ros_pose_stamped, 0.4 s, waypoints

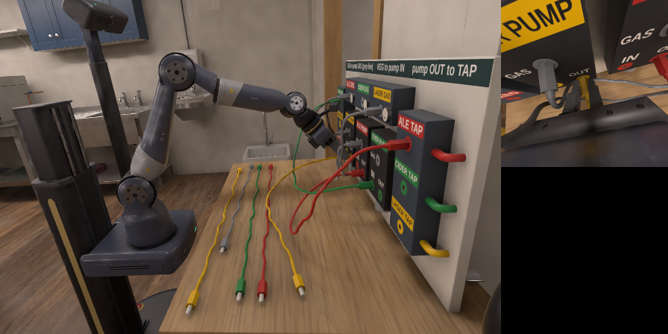R 690 94 115, 67 -2 -74, -2 -100 0, 17. Base. Camera 490 -758 404, -10 94 -34, 99 7 -10
pose: {position: {x: 0.6904, y: 0.0937, z: 0.1145}, orientation: {x: 0.934, y: -0.007, z: 0.358, w: 0.006}}
gripper: {position: 0.0168}
base: {forward: 0.0000, left: 0.0000, turn_left: 0.000}

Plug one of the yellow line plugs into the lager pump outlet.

pose: {position: {x: 0.6810, y: 0.0938, z: 0.1138}, orientation: {x: 0.933, y: -0.008, z: 0.361, w: 0.005}}
gripper: {position: 0.0000}
base: {forward: -0.0002, left: -0.0001, turn_left: 0.000}
